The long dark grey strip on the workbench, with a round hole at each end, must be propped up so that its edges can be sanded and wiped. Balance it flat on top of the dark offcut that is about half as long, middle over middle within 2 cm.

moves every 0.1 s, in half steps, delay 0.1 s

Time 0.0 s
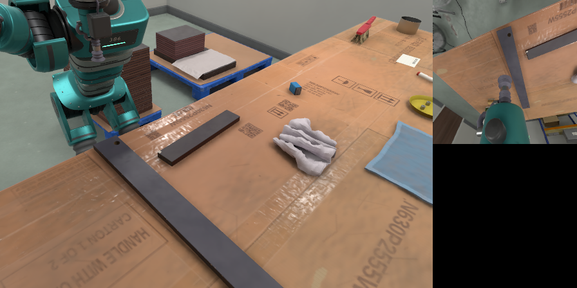C539 R452564391500600500577500564040e386541383

hold
R507506493
R518514484
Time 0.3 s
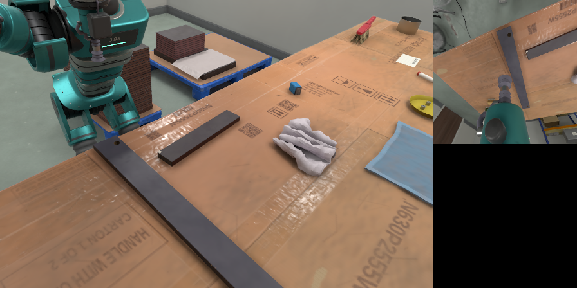C539 R452564391500600500577500564040e386541383

R536528468500504500500
R554544453500508500500
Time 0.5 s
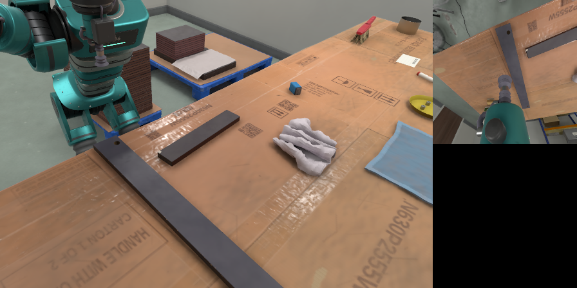C539 R455566388500600500577500563040e388542382

R564554443500510500500
R566558441500510500500e555518495
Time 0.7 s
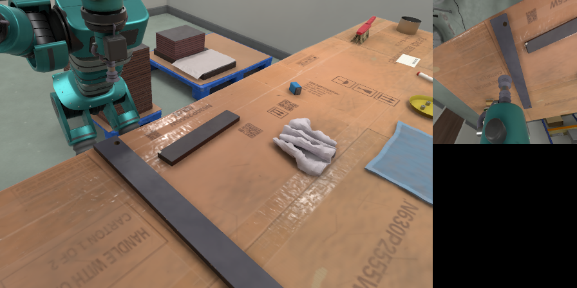C539 R462571382500600500580500560040e393544381

R566558441499512499500
R566560441499512499500
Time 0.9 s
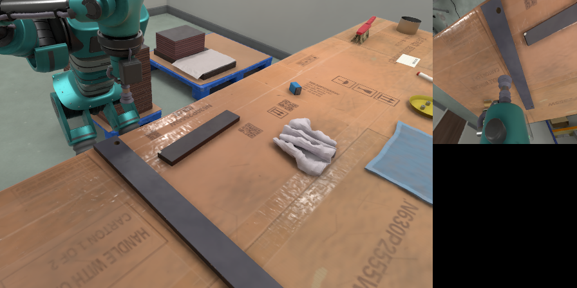C539 R469578376499600501582500557040e399546381

R566564441499512499500
R566566441499512499500
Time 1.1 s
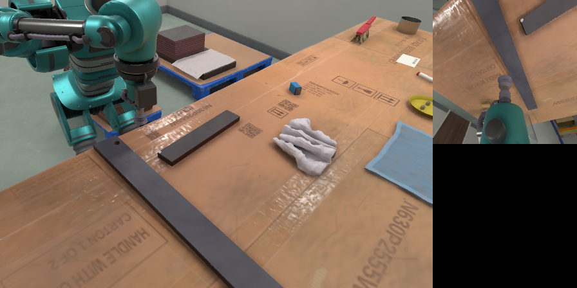C539 R476585369500600501585500553040e406549380

R563566444499512499500
R560570447499512499500
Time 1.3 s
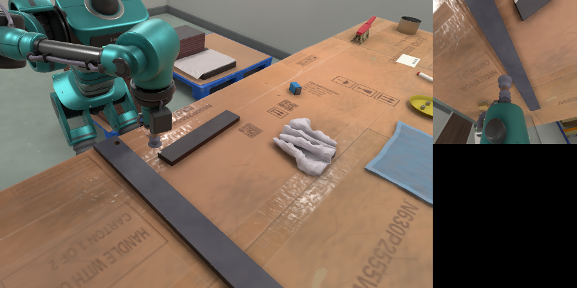C539 R483592362500600501587500549040e414553380

R552568453499512499500
R542562463499510499500
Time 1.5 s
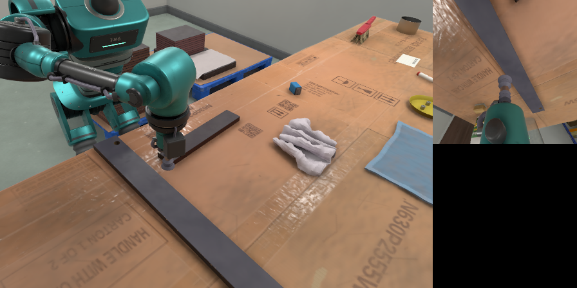C539 R489600357500600501589500545040e423559382

R528548474
R517532486499502499500
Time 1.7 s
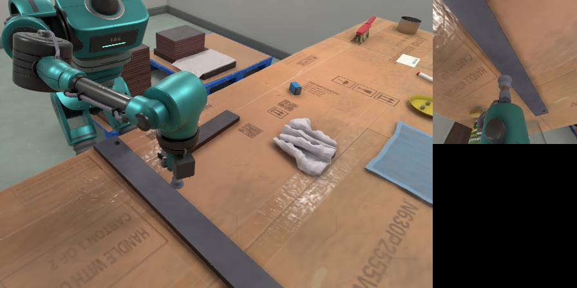C539 R493606353500600501591500542040e430564384

R508518494
R504510496
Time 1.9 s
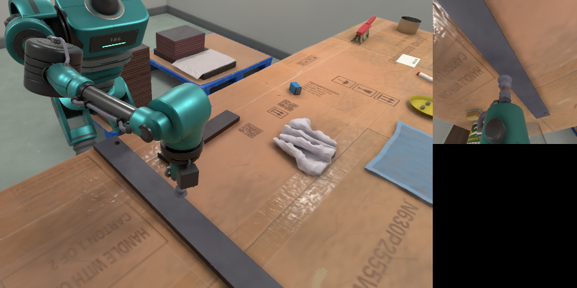C539 R495609352500600500591500542040e433567386

R503506497
hold
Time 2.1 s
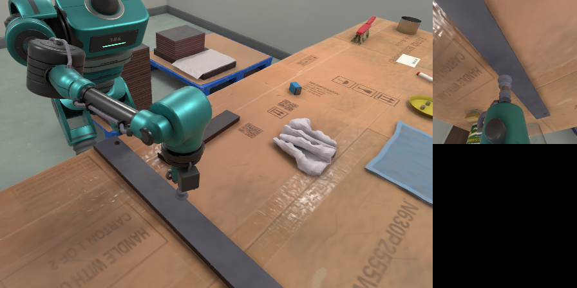C539 R495610351500600500591500542040e434568386

hold
R500502500500500500460
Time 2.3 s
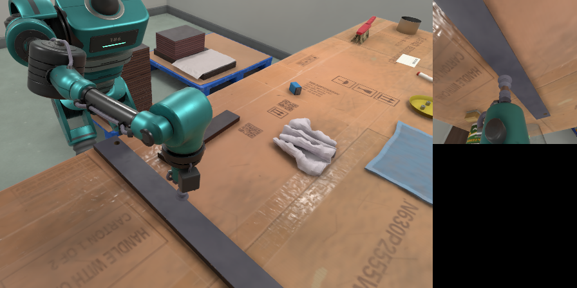C539 R495610351500600500591500542040e434568386

R500514500
R501530499
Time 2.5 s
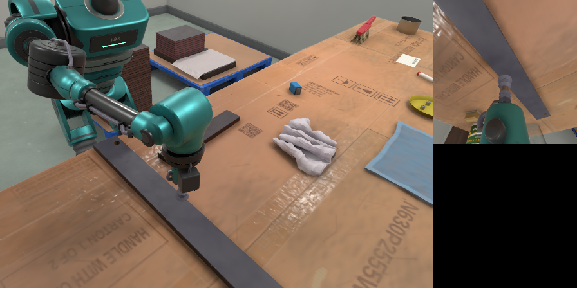C539 R495611351500600500591500542040e434568386

R503544497
R503552500
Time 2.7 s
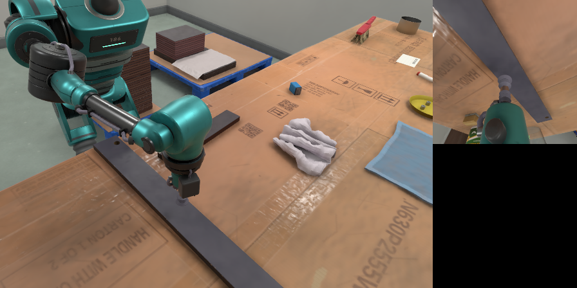C539 R495615351500600500591500542000e434570386

R501542501
R500528500
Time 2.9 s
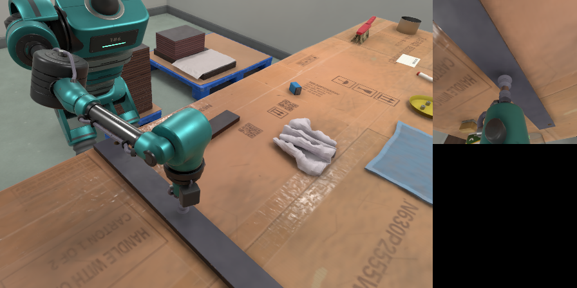C539 R496620351500600500591500542000e435573386

R500516500
R500508500
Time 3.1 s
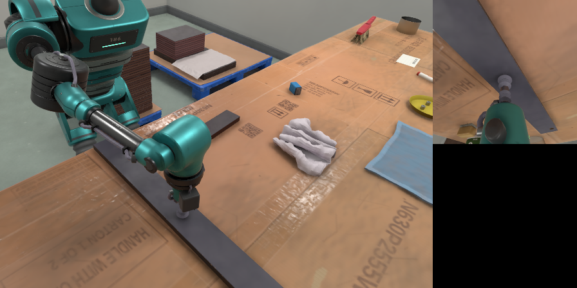C539 R495623351500600500591500542000e434575385

R500504500
hold
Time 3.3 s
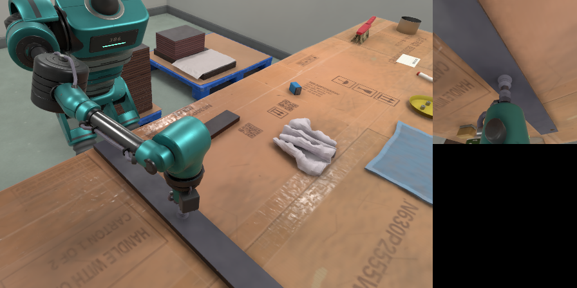C539 R496623351500600500591500542000e434575385

hold
R500492500
R501478501
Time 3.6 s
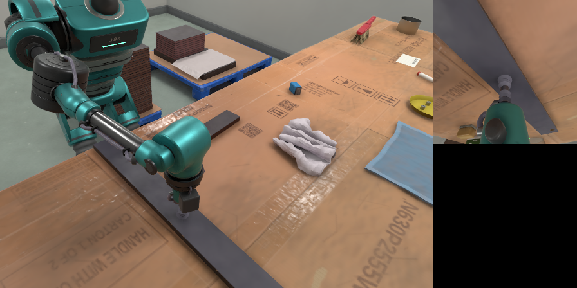C539 R495623351500600500591500542000e435575385

R502458507
R502446516500502500500
